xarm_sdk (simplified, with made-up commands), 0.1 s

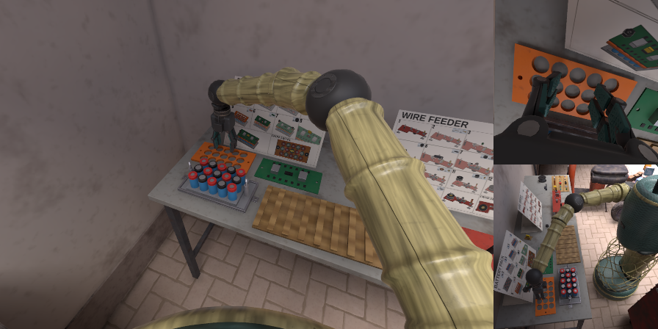R 864 269 61, 0 -1 -100, -13 -99 1, 61. Base. Camera 132 17 667, 71 16 -69, 21 -98 0
arm.set_servo_cartesian([863.8, 269.2, 60.6, 179.4, 0.0, -7.5])
arm.set_gripper_position(461)
base.move(0.0, 0.0, 0.0)

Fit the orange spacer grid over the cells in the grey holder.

arm.set_servo_cartesian([863.2, 267.9, 56.6, 179.5, -0.2, -7.5])
